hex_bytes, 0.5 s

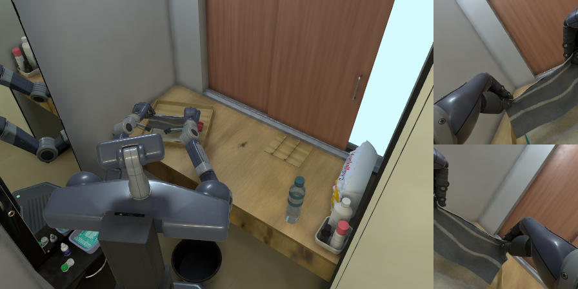R -155 1276 1432, -4 75 66, 5 -66 75, 0, tips 16 42 126, 19 55 127, 4 48 126, -12 46 120, -27 49 109. L -342 1275 1464, 27 76 59, -21 65 -73, 0, tips 14 -40 125, 24 -50 125, 3 -52 126, -13 -47 122, -28 -49 109. Base. Camera 2235, -1 72 70, 100 1 0

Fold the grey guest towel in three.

7BA98595775B7F77F3FFF8008008008008008008008008008008008008008008007AA6DD99589B80C814FFF800800800800800800800800800800800800800800800800800800
